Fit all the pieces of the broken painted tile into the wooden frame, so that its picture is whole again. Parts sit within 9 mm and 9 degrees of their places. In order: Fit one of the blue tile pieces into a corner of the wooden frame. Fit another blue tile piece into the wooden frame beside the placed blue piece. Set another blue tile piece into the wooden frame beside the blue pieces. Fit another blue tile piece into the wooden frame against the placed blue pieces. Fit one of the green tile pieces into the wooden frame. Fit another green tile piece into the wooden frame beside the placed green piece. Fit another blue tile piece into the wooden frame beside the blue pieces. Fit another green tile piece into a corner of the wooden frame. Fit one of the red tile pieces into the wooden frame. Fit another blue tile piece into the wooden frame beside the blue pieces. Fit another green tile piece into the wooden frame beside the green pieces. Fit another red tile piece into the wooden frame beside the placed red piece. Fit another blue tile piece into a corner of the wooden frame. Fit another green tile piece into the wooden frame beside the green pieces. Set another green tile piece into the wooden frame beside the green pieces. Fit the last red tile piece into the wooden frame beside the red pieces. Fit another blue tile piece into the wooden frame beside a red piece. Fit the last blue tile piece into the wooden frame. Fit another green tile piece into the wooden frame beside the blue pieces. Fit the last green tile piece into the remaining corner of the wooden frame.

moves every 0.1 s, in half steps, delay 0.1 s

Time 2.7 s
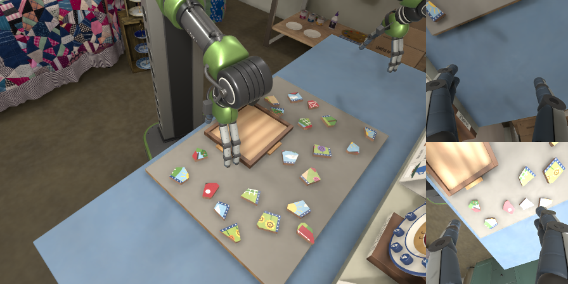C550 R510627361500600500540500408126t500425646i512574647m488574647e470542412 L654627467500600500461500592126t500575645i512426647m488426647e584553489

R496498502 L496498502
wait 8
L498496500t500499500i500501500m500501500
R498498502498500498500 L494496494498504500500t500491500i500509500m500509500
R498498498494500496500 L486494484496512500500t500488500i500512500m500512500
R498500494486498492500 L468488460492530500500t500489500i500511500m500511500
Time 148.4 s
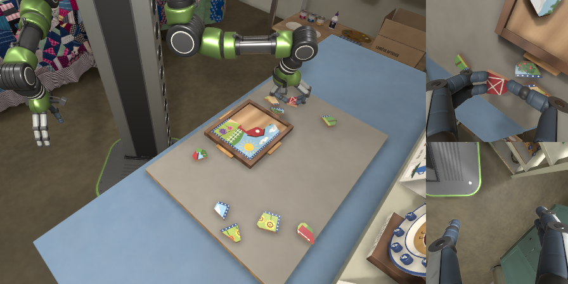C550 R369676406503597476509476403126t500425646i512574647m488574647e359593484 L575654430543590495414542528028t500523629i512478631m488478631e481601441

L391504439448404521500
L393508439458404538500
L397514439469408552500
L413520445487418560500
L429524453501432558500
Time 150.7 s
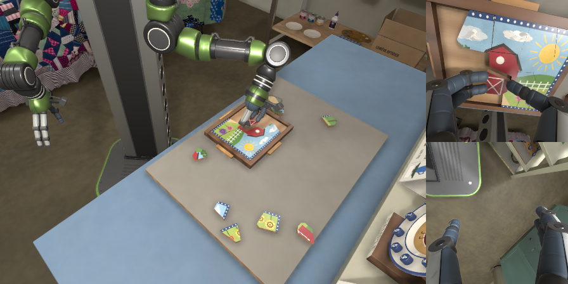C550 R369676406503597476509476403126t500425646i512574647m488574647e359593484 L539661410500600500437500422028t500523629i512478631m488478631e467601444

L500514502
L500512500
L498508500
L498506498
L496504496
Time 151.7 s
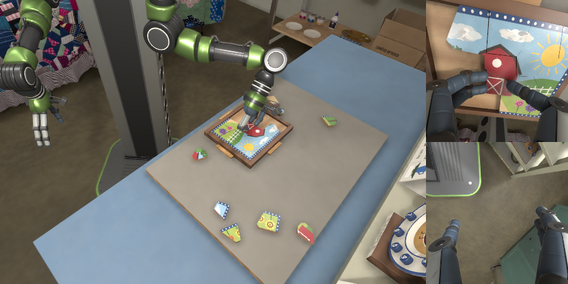C550 R369676406503597476509476403126t500425646i512574647m488574647e359593484 L538665408500600500437500422028t500523629i512479631m488478631e467601444

hold
Lt500492496i500506498m500507496
Lt500497499i500502500m500503499
Lt500501500i500499500m500499500
Lt500502500i500498500m500498500
Lt500504500i500496500m500496500
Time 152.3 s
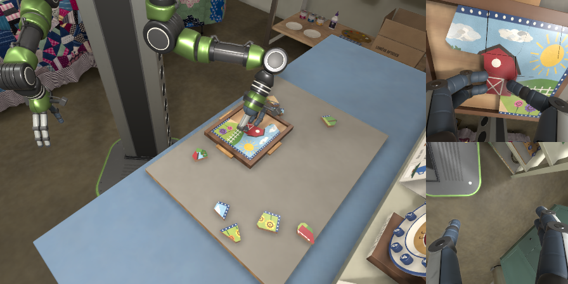C550 R369676406503597476509476403126t500425646i512574647m488574647e359593484 L538665408500600500437500422028t500523629i512478631m488478631e467601444

Li500495500m500495500
Li500497500m500497500
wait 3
L500498500
L500492500
L500486500500502498500
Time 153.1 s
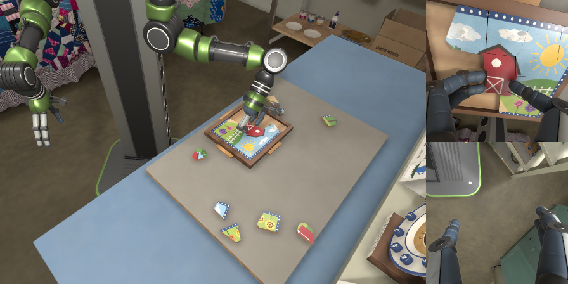C550 R369676406503597476509476403126t500425646i512574647m488574647e359593484 L538664408500600500437500422036t500527629i512474631m488474631e467601444

L496476494496510494500
L492468486494524488500
L484464466488550474500
L479466446484576462500
L473472430485598454500
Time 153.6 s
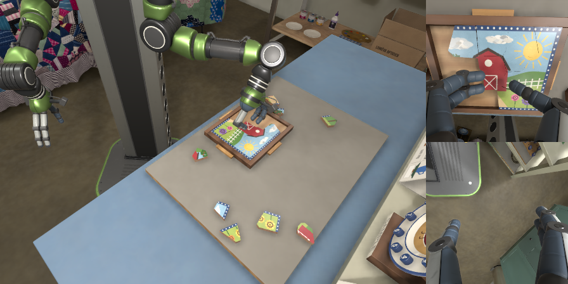C550 R369676406503597476509476403126t500425646i512574647m488574647e359593484 L537658404510599494423504436036t500527629i512474631m488474631e464601445

L471480420489610452500
L471488412497616454500
L471492408504618458500
L471494404510618462500
L471496404516618464500
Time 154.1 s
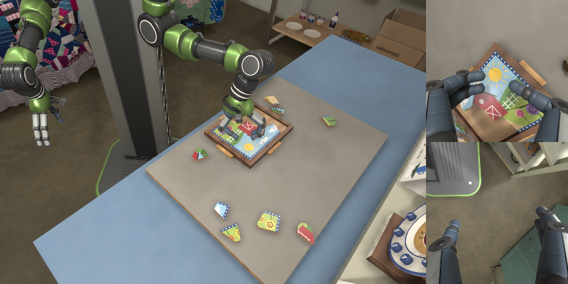C550 R369676406503597476509476403126t500425646i512574647m488574647e359593484 L531655384529591471408535516036t500527629i512474631m488474631e462600450

L471498402520618464500
L471500402522616464500
L469498400524612464500
L469498400526610466500
L469500400530610470500
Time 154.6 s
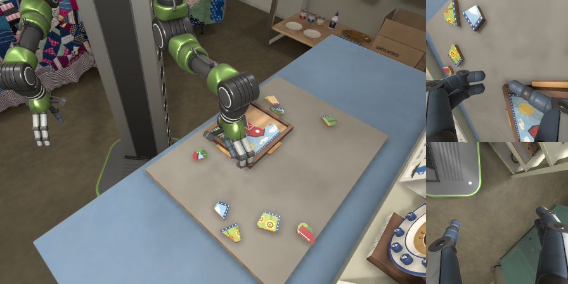C550 R369676406503597476509476403126t500425646i512574647m488574647e359593484 L525654361524589462470544585036t500527629i512474631m488474631e473601444

L471504402534610476500
L473510404542606486500
L475514408550598495500
L479516420554586505500
L483518432552572509500
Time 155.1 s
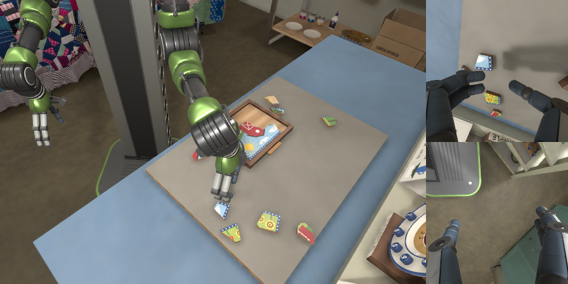C550 R369676406503597476509476403126t500425646i512574647m488574647e359593484 L517657338507598482555511583036t500527629i512474631m488474631e481598416

L488514456538550510500
L492510476522528506500
L496504494508512504500
hold
hold
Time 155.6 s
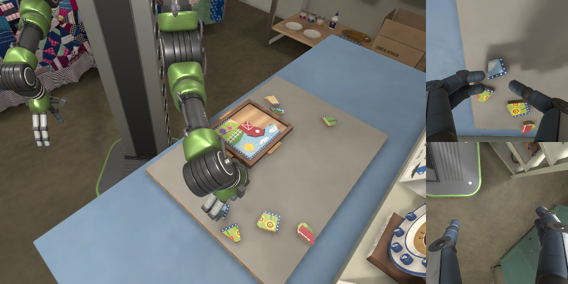C550 R369676406503597476509476403126t500425646i512574647m488574647e359593484 L516660332500600500573500568036t500527629i512474631m488474631e483593403

L500500502500500500500
hold
hold
L500510502
L498522504
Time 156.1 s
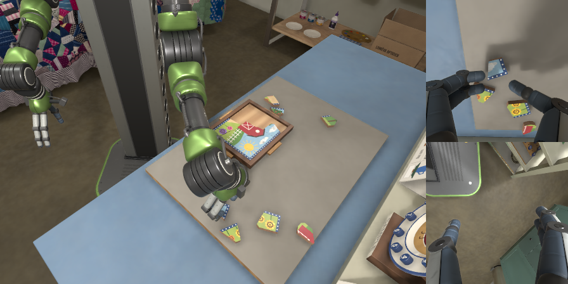C550 R369676406503597476509476403126t500425646i512574647m488574647e359593484 L516660332500600500573500568036t500527629i512474631m488474631e483593403

L498530504
L498530502
L498524502
L500518502
L500510502
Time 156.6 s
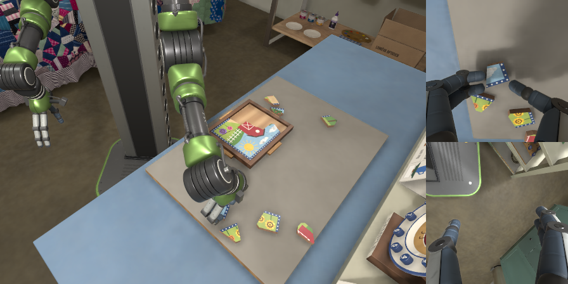C550 R369676406503597476509476403126t500425646i512574647m488574647e359593484 L515667332500600500573500568036t500527629i512474631m488474631e484592402

hold
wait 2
L500498502500502500500
Lt500496501i500505500m500504500
L498500502m500505500
Lt500495500i500505500m500505500
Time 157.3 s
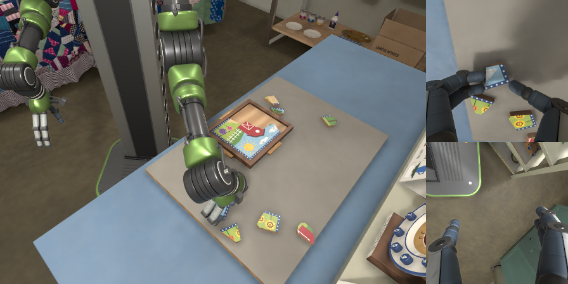C550 R369676406503597476509476403126t500425646i512574647m488574647e359593484 L516667332500600500573500568035t500526629i512475631m488474631e484592402

Lt500497500i500501500m500502500
Lt500496498i500503498m500503498
Lt500493496i500506497m500506497
Lt500490494i500509496m500508496
L500500502
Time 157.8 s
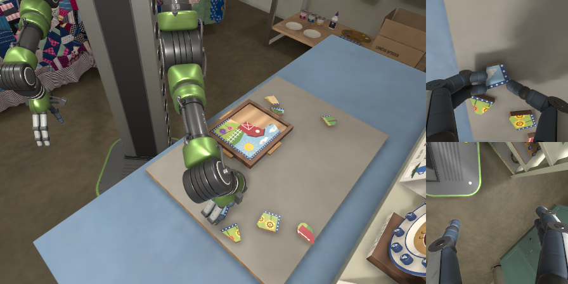C550 R369676406503597476509476403126t500425646i512574647m488574647e359593484 L515667332500600500574500568029t500523629i512477631m488477631e484592402

Lt500489495
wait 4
L500498502
L500496502
L500488502
L500478502
L502464504
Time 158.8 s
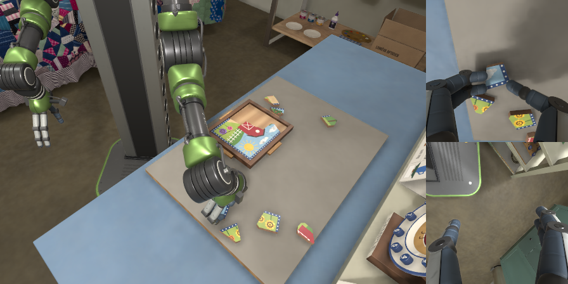C550 R369676406503597476509476403126t500425646i512574647m488574647e359593484 L516666332500600500574500568029t500523629i512477631m488477631e483592402

L506456512500502500500
L520456532500506500500
L535464556500512500500
L557480589500518500500
L573490615500522500500
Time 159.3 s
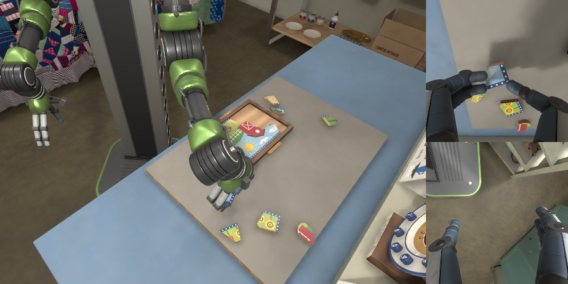C550 R369676406503597476509476403126t500425646i512574647m488574647e359593484 L520658339500600500577500564029t500523629i512477631m488477631e483595408

L585498631500522500500
L588498637500522498500
L588500639500520498500
L588500641500518498500
L588500641500516498500
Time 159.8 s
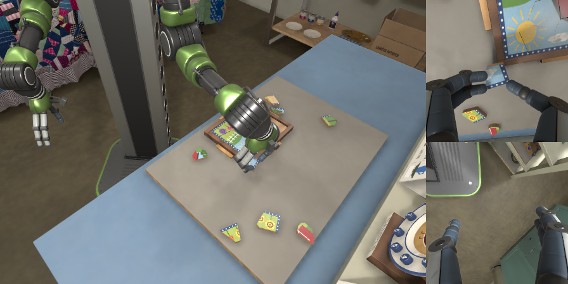C550 R369676406503597476509476403126t500425646i512574647m488574647e359593484 L541658371499600500587501549029t500523629i512477631m488477631e479601435

L588500639500516498500
L588502637500516498500
L587504635500514498500
L577508621502512498500
L565510599502510498500
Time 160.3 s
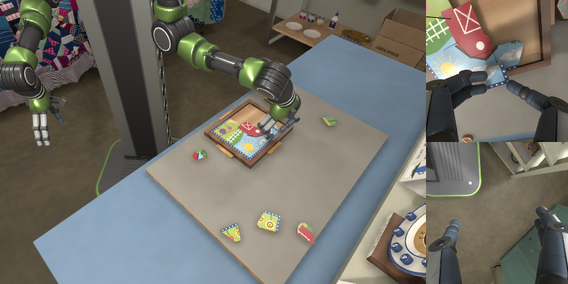C550 R369676406503597476509476403126t500425646i512574647m488574647e359593484 L559658399499600499592501539029t500523629i512477631m488477631e474601442

L543510566502508498500
L526508536
L510504516500502498500
L504502504
hold
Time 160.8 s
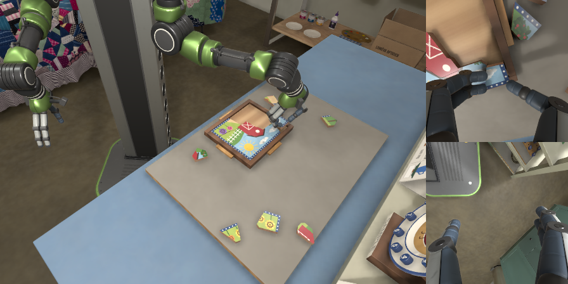C550 R369676406503597476509476403126t500425646i512574647m488574647e359593484 L567660411500600500594500535029t500523629i512477631m488477631e473601442

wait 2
L500502500500498500500
L500506498
L498510498500498500500
L498514500
L498514500
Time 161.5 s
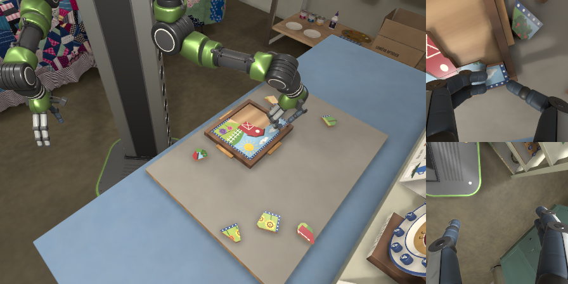C550 R369676406503597476509476403126t500425646i512574647m488574647e359593484 L567661410500600500593500536029t500523629i512477631m488477631e474601442

L500512500
L500508498
L498506498
L498504498
L498502498
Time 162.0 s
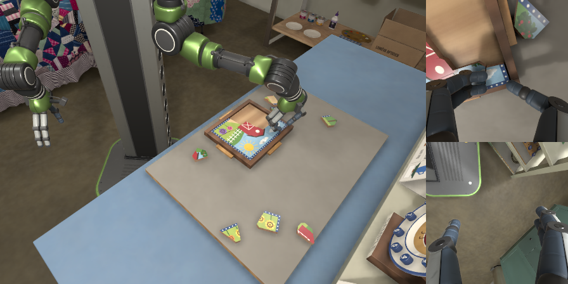C550 R369676406503597476509476403126t500425646i512574647m488574647e359593484 L567664410500600500593500536029t500523629i512477631m488477631e474601442

L498500498
hold
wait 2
Lt500495498i500505498m500504498
Lt500499500i500501500m500501500
Lt500502500i500498500m500498500
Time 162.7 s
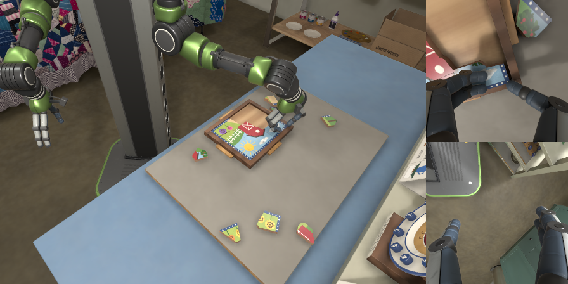C550 R369676406503597476509476403126t500425646i512574647m488574647e359593484 L567665410500600500593500536029t500523629i512477631m488477631e474601442

Lt500503500i500497500m500497500
Lt500504500i500496500m500496500
hold
hold
hold
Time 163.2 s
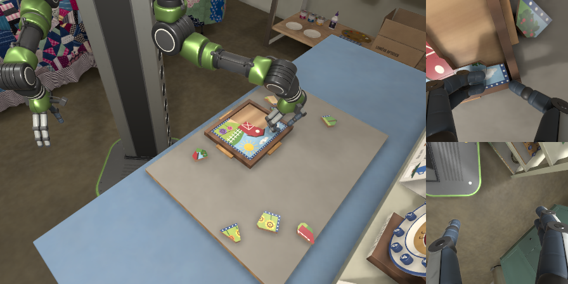C550 R369676406503597476509476403126t500425646i512574647m488574647e359593484 L567664410500600500593500536037t500527629i512473631m488473631e474601442

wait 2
L498496502
L498490502
L498480508500498500500
L498472522500496500500
L495470550500488500500
L489472586500480500500
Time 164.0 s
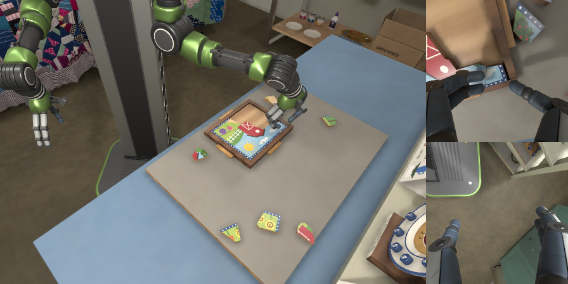C550 R369676406503597476509476403126t500425646i512574647m488574647e359593484 L567661412500600500593500538037t500527629i512473631m488473631e473601442

L485482620500472500500
L482492644500466500500
L482502646500464500500
L485508632502466500500
L489510600502472500500
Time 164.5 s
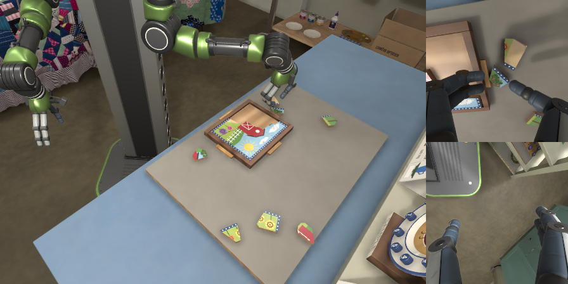C550 R369676406503597476509476403126t500425646i512574647m488574647e359593484 L564658440500600499581501558037t500527629i512473631m488473631e465601444

L493510562502482500500
L496508532
hold
hold
hold
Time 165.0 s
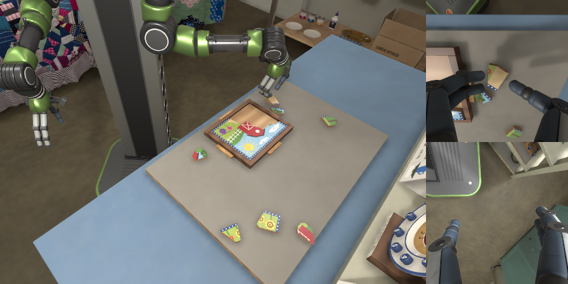C550 R369676406503597476509476403126t500425646i512574647m488574647e359593484 L563660451500600500575500566037t500527629i512473631m488473631e463601442

hold
L500512500
L500524502500502500500
L500532504
L500530504500504500500
L500526502
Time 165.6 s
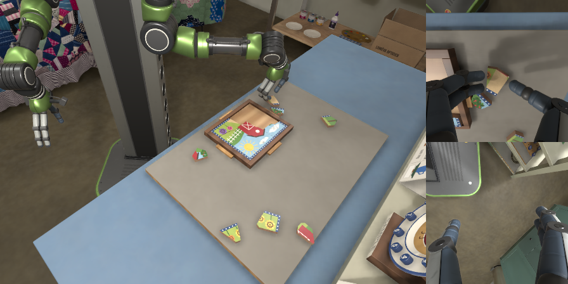C550 R369676406503597476509476403126t500425646i512574647m488574647e359593484 L563664451500600500575500566037t500527629i512473631m488473631e464601442

L500518500
L500510500
hold
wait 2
Lt500495501i500506500m500505500
hold
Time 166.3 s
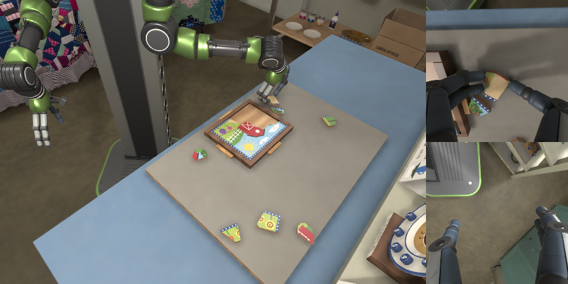C550 R369676406503597476509476403126t500425646i512574647m488574647e359593484 L563668451500600500576500565037t500527629i512473631m488473631e464601442

Lt500495500i500506499m500505500
Lt500499499i500501499m500501499
Lt500496498i500504498m500503499
Lt500495497m500503498
Lt500494497i500505498m500504498
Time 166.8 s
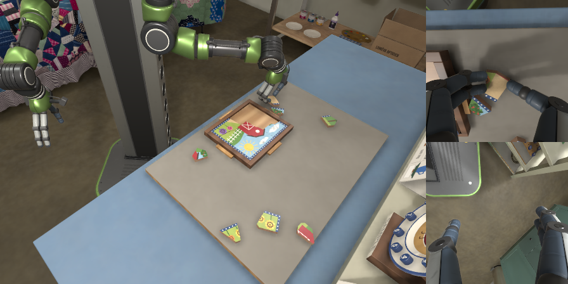C550 R369676406503597476509476403126t500425646i512574647m488574647e359593484 L563667451500600500576500565029t500523629i512477631m488477631e464601442

hold
Lt500493497i500506498m500505498
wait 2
Lt500492496i500507497m500506497
hold
Lt500490495i500508496m500507497
L498494500
L498486500
L500474500t500489495i500509496m500509497
L500464500500498500500
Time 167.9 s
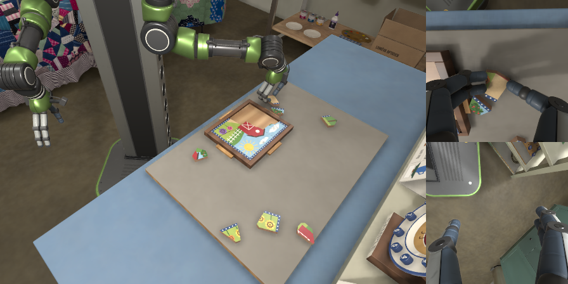C550 R369676406503597476509476403126t500425646i512574647m488574647e359593484 L563667451500600500576500565029t500523629i512477631m488477631e464601442

L496458498500486500500
L490460492500468500500
L482468482500442496500
L476480474498416490500
L470488468494396482500
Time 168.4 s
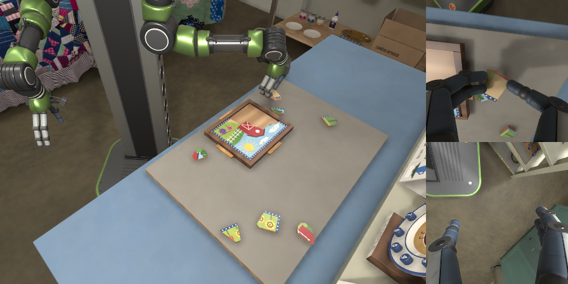C550 R369676406503597476509476403126t500425646i512574647m488574647e359593484 L561658449501600500558499581029t500523629i512477631m488477631e464601443

L466492466490384474500
L464490464484380468500
L464490466476380464500
L464490466466382466500
L464492466458384470500
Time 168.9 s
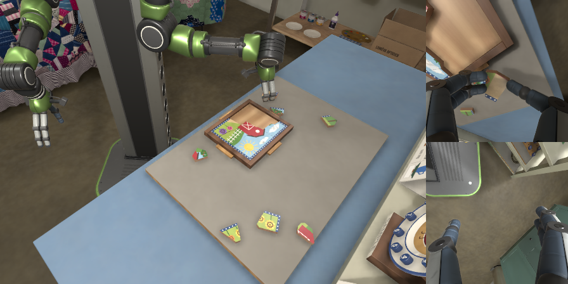C550 R369676406503597476509476403126t500425646i512574647m488574647e359593484 L554656441526597499472508596029t500523629i512477631m488477631e460600445

L464494464452384477500
L466494464448386487500
L466496464444388495500
L466498464442390503500
L466500462442390509500
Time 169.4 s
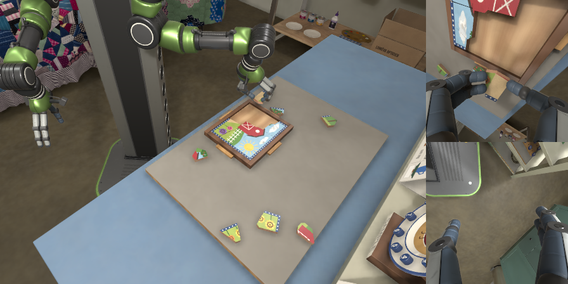C550 R369676406503597476509476403126t500425646i512574647m488574647e359593484 L547655434541591495417540539029t500523629i512477631m488477631e454599446

L468500462444392515500
L470502462450392523500
L472504464456392532500
L472508464468394540500
L474512466479400548500
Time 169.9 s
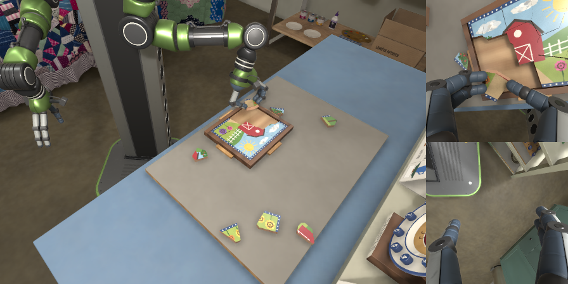C550 R369676406503597476509476403126t500425646i512574647m488574647e359593484 L539655424532594492422522441029t500523629i512477631m488477631e448598443

L478516470489410550500
L482520474497420546500
L486518480504436534500
L490514486504460520500
L492508494502480510500
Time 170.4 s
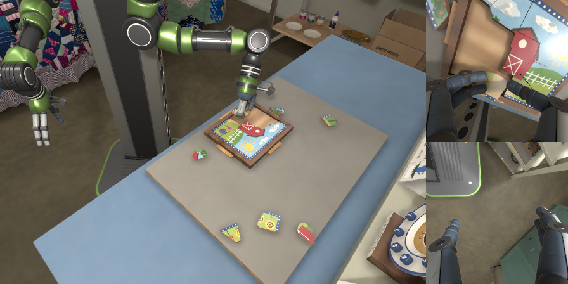C550 R369676406503597476509476403126t500425646i512574647m488574647e359593484 L534659418502600499470500404029t500523629i512477631m488477631e452599444

hold
hold
hold
L500502500
L498506500500502500500
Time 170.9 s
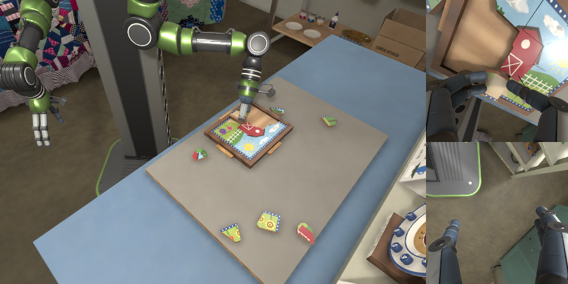C550 R369676406503597476509476403126t500425646i512574647m488574647e359593484 L533660417500600500476499403029t500523629i512477631m488477631e452599444

L498512500
L498514502
L498514502
L498512500
L498510498
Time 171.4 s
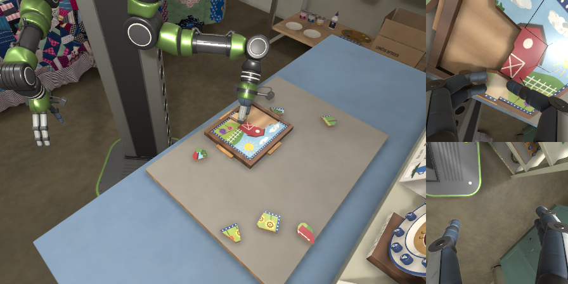C550 R369676406503597476509476403126t500425646i512574647m488574647e359593484 L533663417500600500475499403029t500523629i512477631m488477631e452599444

L500508496
L500506496
L498502496
L498500498
hold
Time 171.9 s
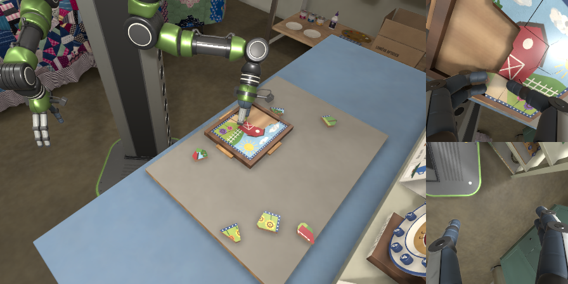C550 R369676406503597476509476403126t500425646i512574647m488574647e359593484 L532664417500600500475500403029t500523629i512477631m488477631e452599445

L500500500m500509495
hold
hold
Lt500495498i500505498m500505498
Lt500499500i500500501m500500501
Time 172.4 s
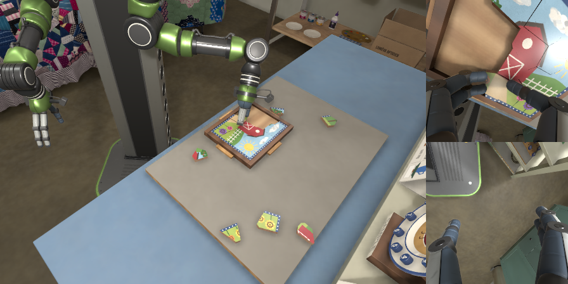C550 R369676406503597476509476403126t500425646i512574647m488574647e359593484 L532665416500600500475499403029t500523629i512477631m488477630e452599445

Lt500501500i500498500m500498500
Lt500503500i500497500m500497500
Lt500506500i500495500m500495500
Li500496500
hold
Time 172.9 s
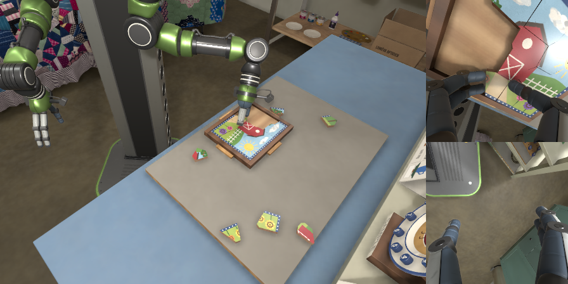C550 R369676406503597476509476403126t500425646i512574647m488574647e359593484 L532664416500600500475499403038t500528629i512473631m488473631e452599445

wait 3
L500496500
L500490500
L498482496500506498500
L496474488500516498500
L496468472498536492500
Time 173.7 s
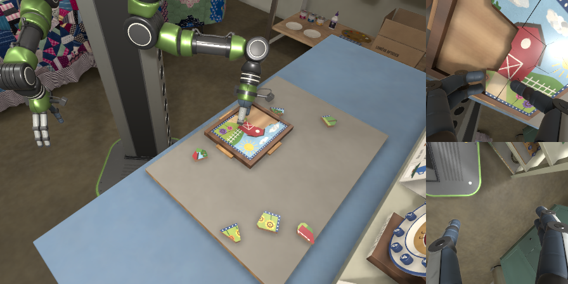C550 R369676406503597476509476403126t500425646i512574647m488574647e359593484 L532663416500600500474500403040t500529629i512472631m488472631e452599445

L493468448494564484500
L489474426490590474500
L487480412488608468500
L485486402488616462500
L485488398490618460500
